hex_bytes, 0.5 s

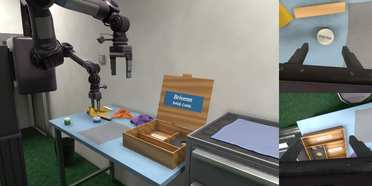R -82 101 869, 0 100 0, -62 0 79, 110. L -323 410 1403, 0 100 0, 62 0 -79, 79. Base. Camera 523, 0 21 98, 100 0 0

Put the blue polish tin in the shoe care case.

8008008008008008000008297F79BF7EF8027E8565800800800
